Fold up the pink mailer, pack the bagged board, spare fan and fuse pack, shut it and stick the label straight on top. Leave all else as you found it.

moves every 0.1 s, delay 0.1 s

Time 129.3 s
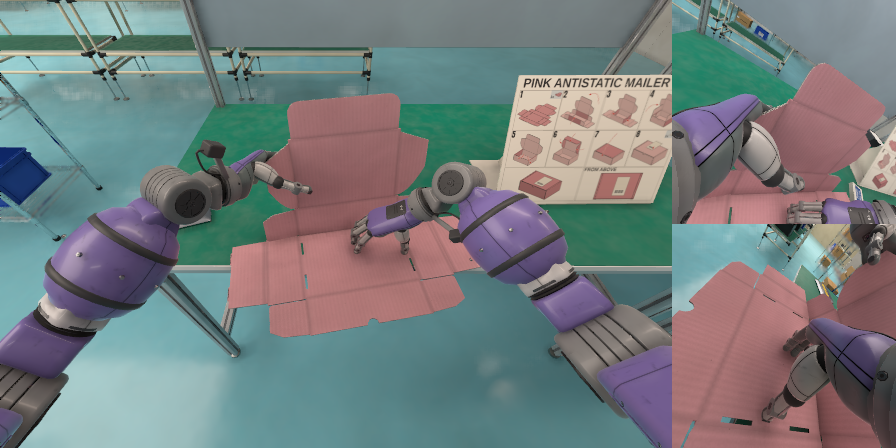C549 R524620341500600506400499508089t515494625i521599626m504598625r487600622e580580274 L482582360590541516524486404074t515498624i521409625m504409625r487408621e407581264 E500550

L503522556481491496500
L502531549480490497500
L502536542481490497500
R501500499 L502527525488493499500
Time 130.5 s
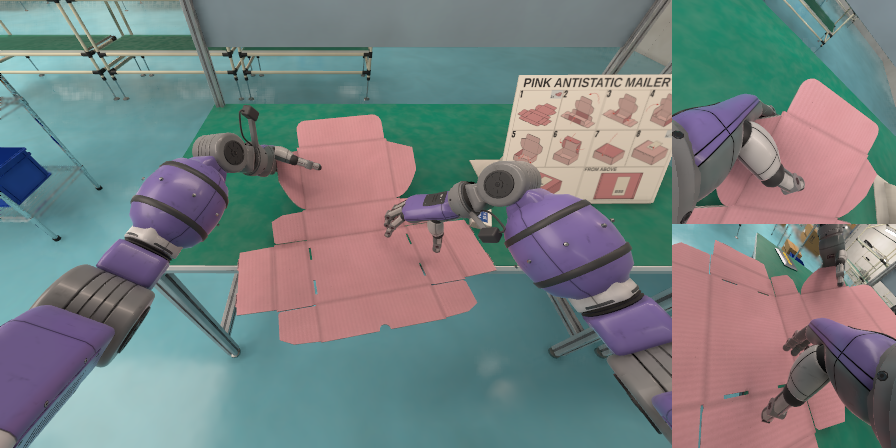C549 R542614343502600504412499548090t515494625i521599626m504600625r487600622e590578266 L483596386590541516536453420074t515498624i522409625m504409625r487408621e427574286 E500550

R547501507500531500500
R545502507499530500500
R544504506499529500500
R533510504500522500500
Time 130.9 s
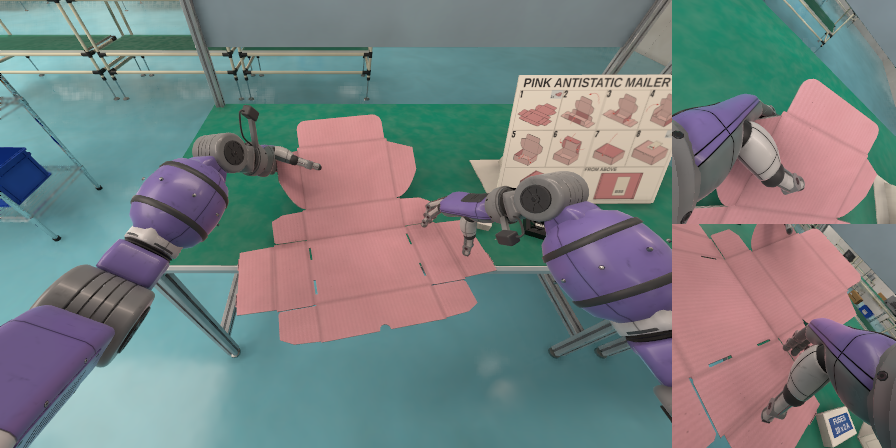C549 R562614346503600502441500581090t515494625i521599626m504600625r487600622e597578257 L483596386590541516536453420074t515498624i522409625m504409625r487408621e427574286 E500550

R520516503500513500500
R508520501500506500500
R502519501 L500500500
R500517500
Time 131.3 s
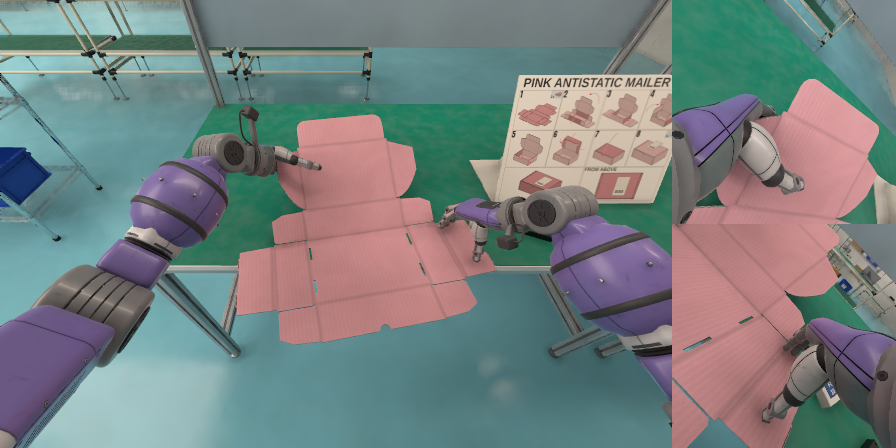C549 R569620347503600502456499590090t515494625i521599626m504599625r487600622e597579253 L483596386590541516536453420074t515498624i522409625m504409625r487408621e427574286 E500550

R500517498
hold
R501517497m500503501
R501517497t501503501
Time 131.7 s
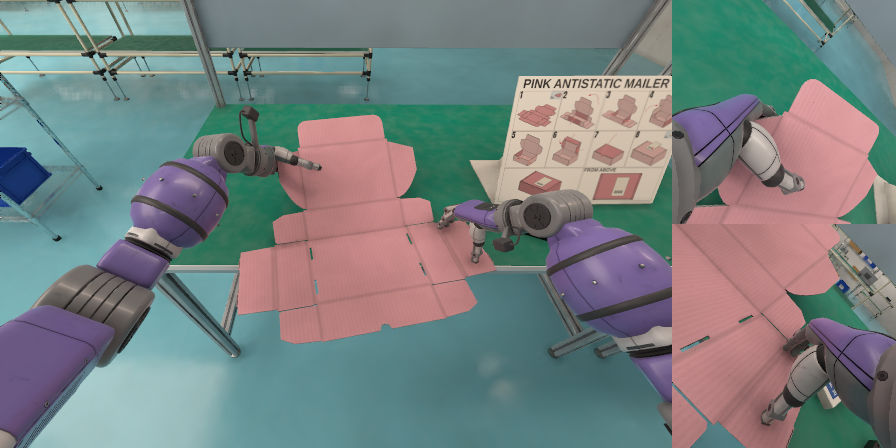C549 R569621348503600503457498590091t514492624i521599626m504597624r487600622e597580254 L483596386590541516536453420074t515498624i522409625m504409625r487408621e427575286 E500550

Rm500504501
Rt501504500i499501499m500505501
hold
Rt501505500m499506501 L502500502
L502499502
Rt501506502i500500501m499506502
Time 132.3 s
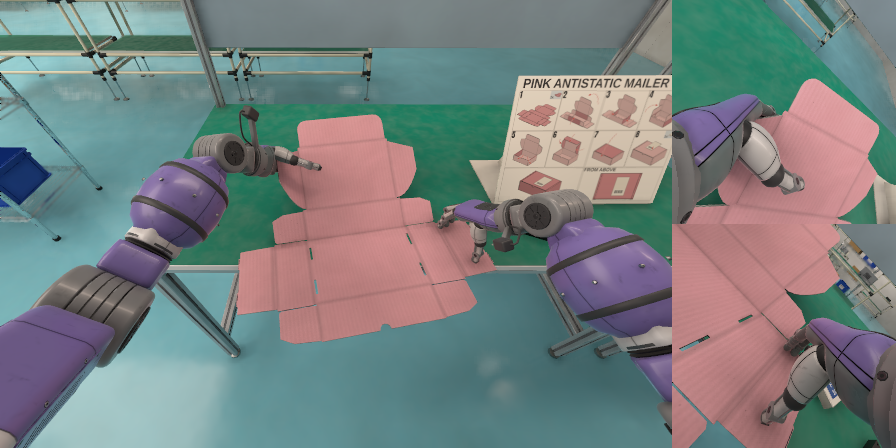C549 R569621348503600503457498590092t515492623i520600625m505598624r487600622e597580254 L483596386590541516536453420074t515498624i522409625m504409625r487408621e427575286 E500550

Rt501506502
Rm499506502
Rt501507502
Rm499507501 L501502502498498500500t500493500i499506500m500505500r500505500
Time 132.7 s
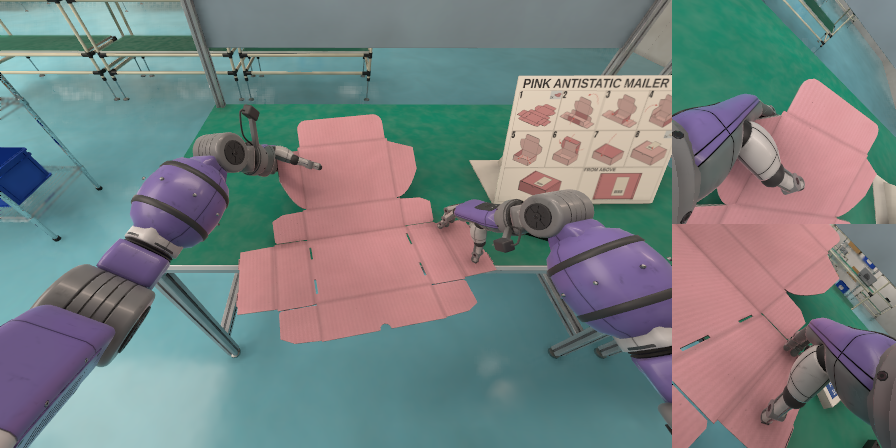C549 R569621348503600504457498590091t515493624i520600626m504598625r487600622e597580254 L484596386590541516536453420074t515498624i522409625m504409625r487408621e428574287 E500550

L499503501494493498500
Rm498508501 L498505501490490497500t499493500i500506500m500505500r500505500
Rt501507501 L498506500488489497500t499494500i500506500m500505500r500505500
L498505501488489497500t500494500i500506500m500505500r500505500
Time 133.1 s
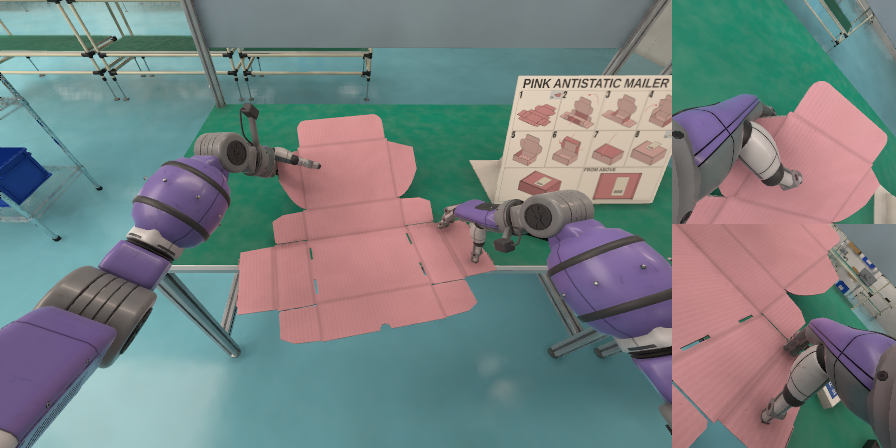C549 R569621348503600504457498590091t515493624i520600626m504598626r487600622e597580254 L483597386589540521542445428061t515491624i521415625m504414625r487414621e428575286 E500550

Rt501507501m498509500 L498506501488488497500i500505500m500505500r500505500
L498506501489488497500t500496500i500505500m500505500r500505500
Rt502508501 L499505501489489498500t500496500i500505500m500505500r500505500
L499504501491492498500t500496500i500505500m500505500r500505500
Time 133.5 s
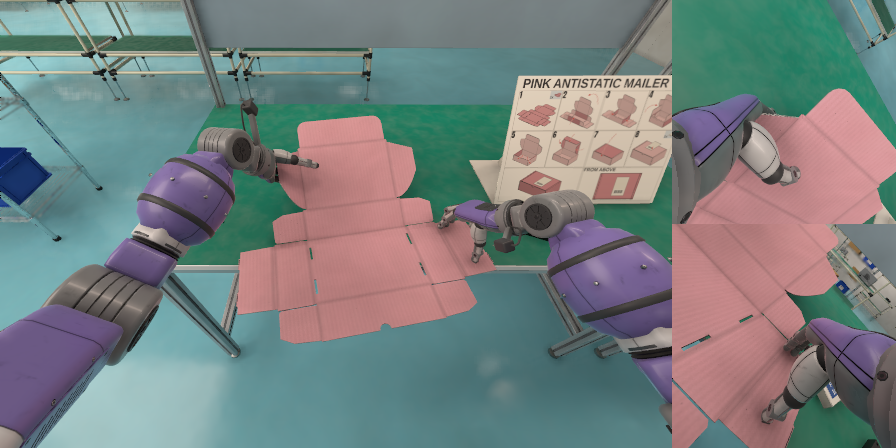C549 R569621348503600504456498590091t515493624i520600626m504599625r487600622e597580254 L481599386587540529550432446049t515485624i521422625m504421625r488420621e430575287 E500550

Rt502508502m499509500 L500502502495495499500t500496500i500504500m500505500r500505500
Lt500496500i500504500m500505500r500505500
Li500504500m500505500r500505500
Lt500497500i500504500m500505500r500505500
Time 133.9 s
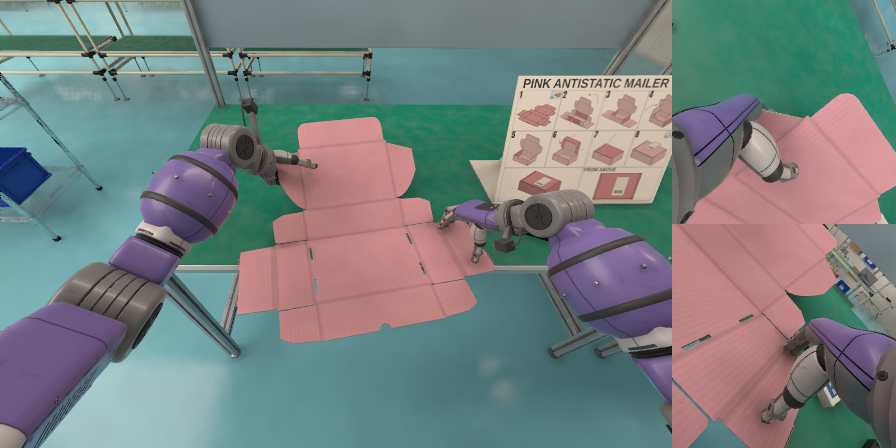C549 R570621348503600503456498590091t515493624i520600626m504599625r487600622e597580254 L481599386585541532552428454038t515480624i521428625m504427625r488427621e431575288 E500550

Lt500497500i500504500m500505500r500505500
Lt500497500i500504500m500505500r500505500
Lt500497500i500504500m500505500r500505500
Rt501509502 Lt500496500i500504500m500505500r500505500
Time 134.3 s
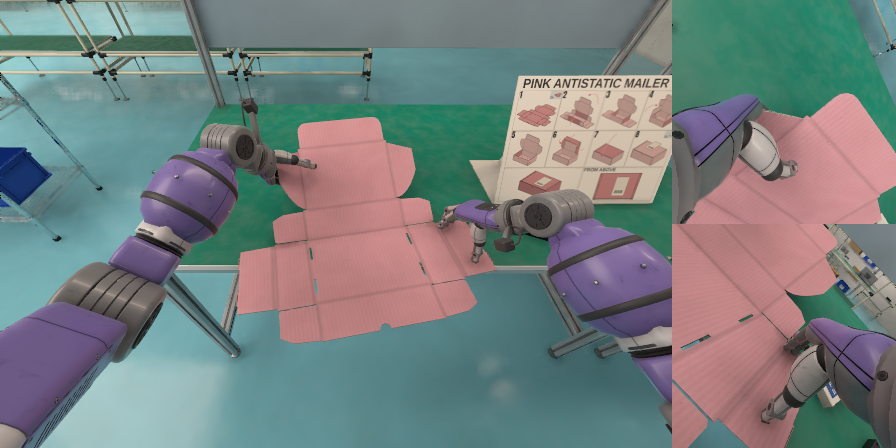C549 R570621348503600503457499590092t515493624i520600626m504601625r487600622e597580254 L481599386585541532552428453029t515477624i521433625m504434625r488433621e431575288 E500550

Li500504500m500505500r500505500
Lt500496500i500504500m500505500r500505500
Rt500506501i500499500m500501500 Lt500496500i500504500m500505500r500505500
Rt500509502i500496501m500497501 Lt500496500i500504500m500505500r500505500
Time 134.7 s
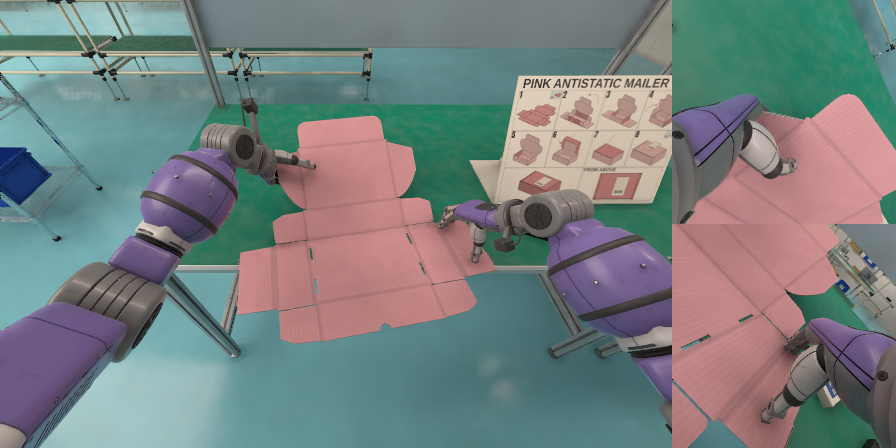C549 R570621348503600503457499590092t515494625i520600626m504602625r487600622e597580254 L481599386585541532552429453019t515473624i521438625m504440625r488439622e431575288 E500550

Rt500515502i500493501m500495500 Lt500496500i500504500m500505500r500505500
Rm500495501 Lt500496500i500504500m500505500r500506500
Rt500515502i500495501m500496501 Lt500496500i500505500m500505500r500506500
Rt500514502i500496501 Lt500496500i500505500m500505500r500505500
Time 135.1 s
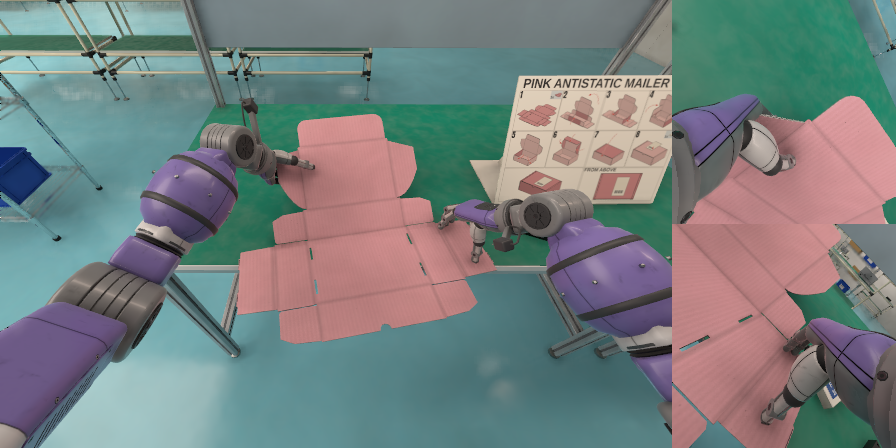C549 R569621348503600503457499590092t515492624i520598626m504600624r487600622e597580254 L481599386585541532552428453009t515468624i521443625m504446625r487445622e431575288 E500550

Rt500512502i500497501m500497501 Lt499496500i500505500r500500499
Rt500510502 Lt499498500i500504500
Rt500509502i500498500 Lt500494498i500503498m500502498r500503499
Ri500499500m500498501 Lt501487495i500506496m500504497r501503499
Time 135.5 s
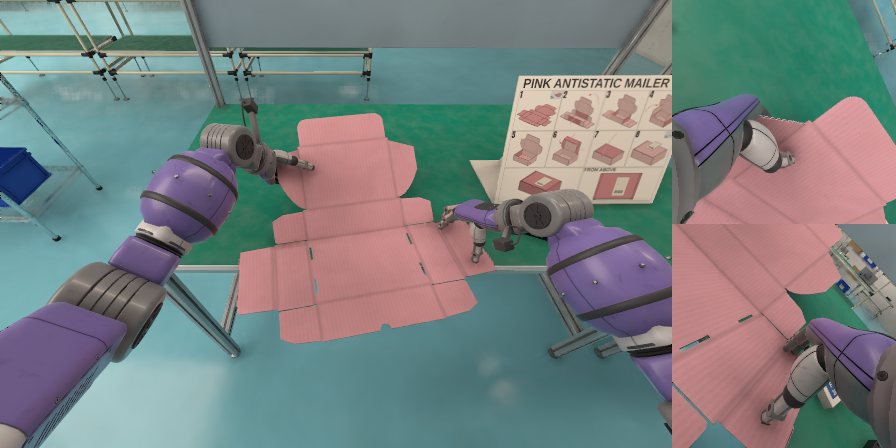C549 R569621348503600503457499590092t515492624i520598626m504600625r487600622e597580254 L481599386585541532552429453003t515466624i521448626m504449626r487446621e431575288 E500550

Rt500508502 Lt502481493i499508496m501506497
Lm501506497r501503499
L500502501i499508497m501507497
Rt500509501i500498500 Li500509496m500508496r500503498
Rt500511502m500497501 L500502501r500504498
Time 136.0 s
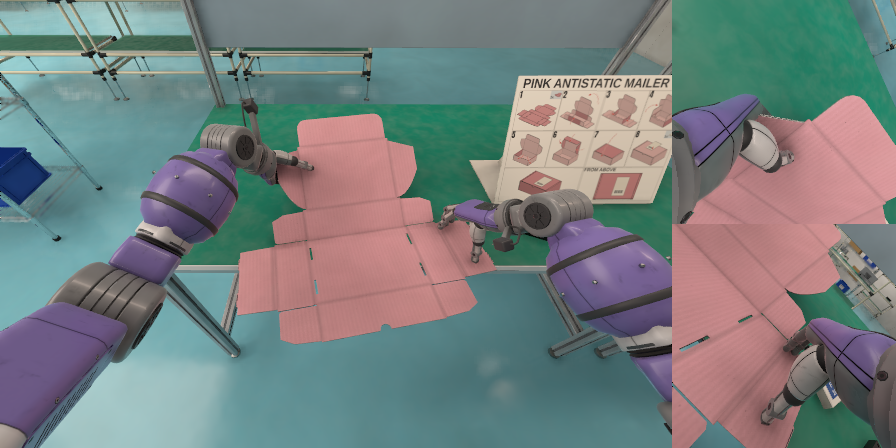C549 R569621348503600503457498590092t515492624i521598626m504600624r487600622e597580254 L481599386585541532552429453000t515463623i521449624m505449625r488447622e431575288 E500550

Ri500497501
Rt500510502i500498501
R501515497t500508502
R501508497t500506501i501500500m500499501r500501500
R500499497t500502501i500502500m500500501r500502500
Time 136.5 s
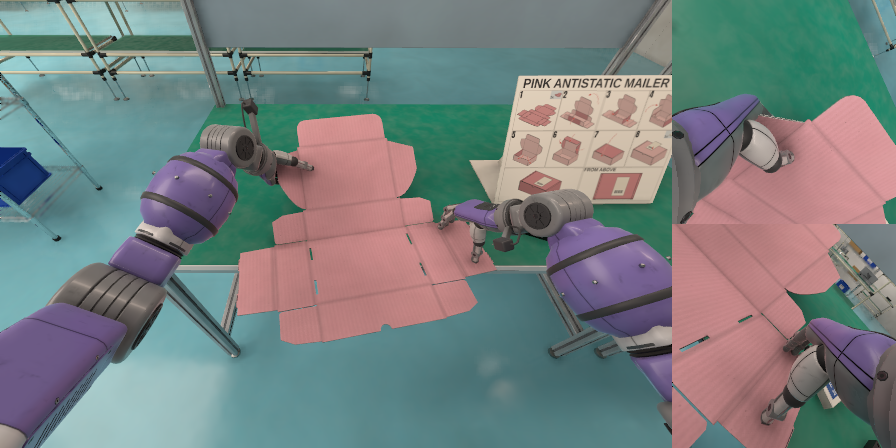C549 R569621348503600503457499590092t515492624i521598626m504600625r487600622e597580254 L481599386585541532552429453000t515463624i522449624m504449625r487447621e431575287 E500550

R496489497t500499500i500504499m500501501r500502500
R490482498500500500500t500497499 L500500501500501500500
R482482497 L498500504500502500500
R477490496500501500500 L497500509500503500500
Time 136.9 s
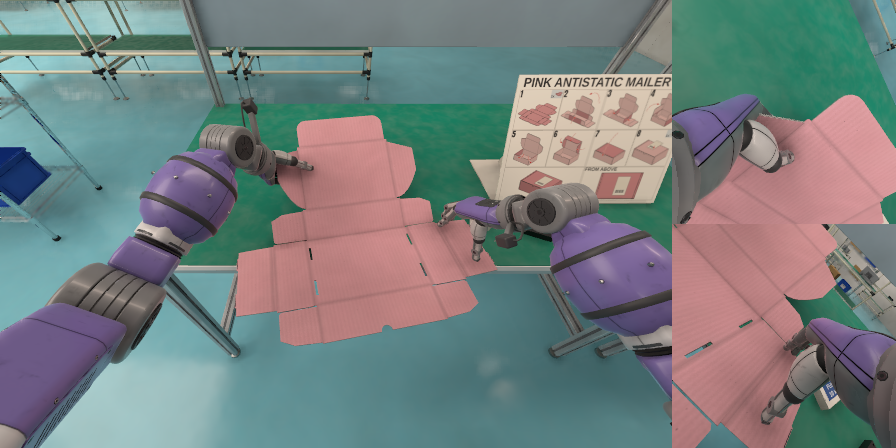C549 R568617346503600502457499590093t515493624i521600626m504602626r487602622e597579254 L481599385585541531552429453000t515463624i522449624m504450625r487448621e430575287 E500550

R483496498 L496500513500504500500
R493499500 L496501515500506500500
L496501516500506500500
L495500517500506500500
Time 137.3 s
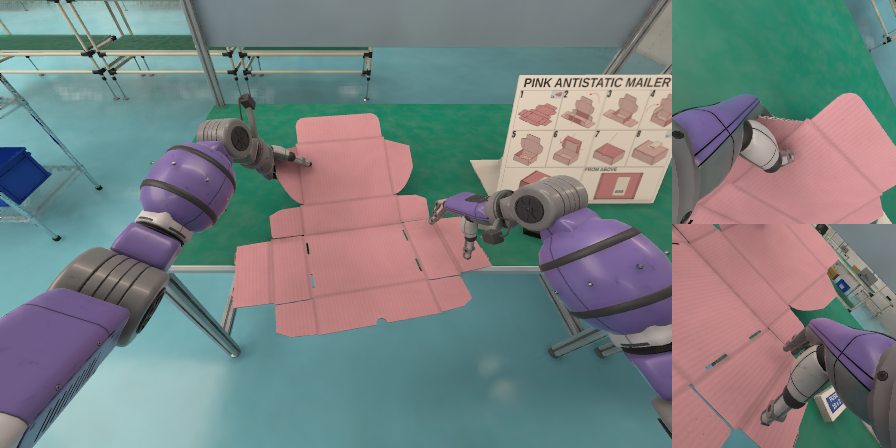C549 R561614346503600502457499590094t515491624i521599626m504602626r487602622e596580255 L479599390587541526549428450000t516463624i522449624m504450625r487448621e432570291 E500550

L494501516499506501500
L495500516500506501500
L496501514500504500500
L497501511500503500500
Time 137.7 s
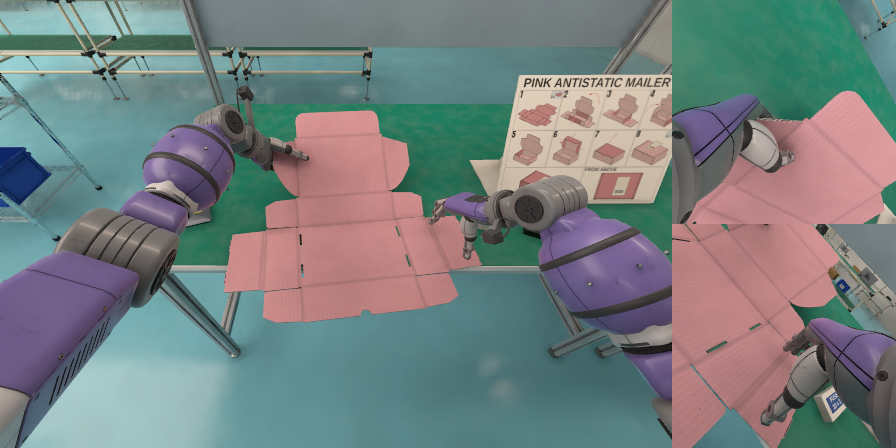C549 R561614346503600502457499590094t515491624i521599626m504602626r487602622e596580255 L478599396589541518544428446000t516463623i522449624m504450625r487449621e438560298 E500550

hold
L499500502
hold
hold
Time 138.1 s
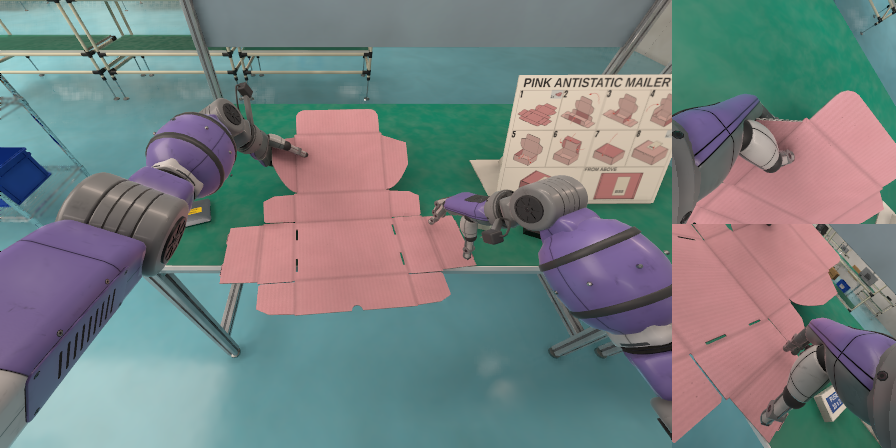C549 R561614346503600502457499590094t515491624i521599626m504602626r487602622e596580255 L477600399590541516542428444000t516463623i522449624m504450625r487449621e442553302 E500550

hold
hold
L499500499
L499500498
hold
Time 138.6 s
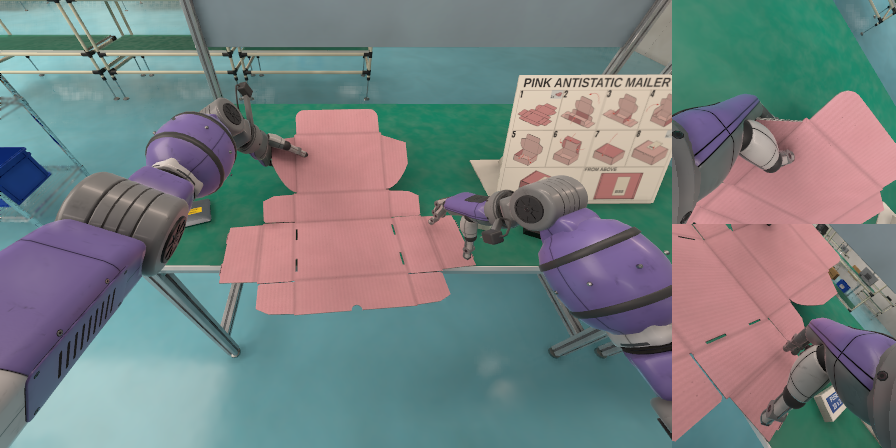C549 R561614346503600502457499590094t515491624i521599626m504602626r487602622e596580255 L477599399590541516542428444000t516463623i522449624m504450625r487449621e442553302 E500550

hold
hold
R498499506499506499500t500496499i500507498m500505500r500505500 Lt501491497i499504498m501503498r500501500
R495498514497513498500 Lt499500500i500501500m500501500r500501500
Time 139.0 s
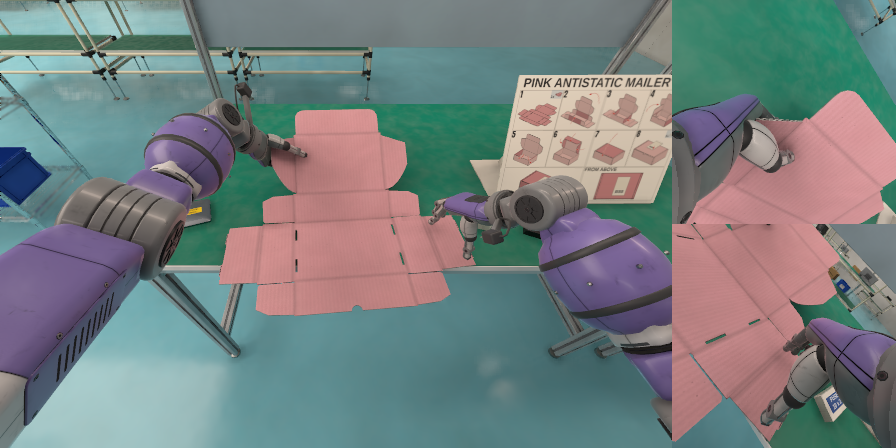C549 R561614346503600502457499590094t515491624i521599626m504602626r487602622e596580255 L476599399590541516542428445000t516463623i522449624m504450625r487449621e441554302 E500550

R492499521496519497500 Lt500501500i500499500m500499500r500499500
R492503524495522497500 Lt500502500i500499500m500498500r500498500
R493507521496519497500 Lt500502500i500498500r500497500
R495510515497514497500 Lt500502500i500497500m500497500r500497500
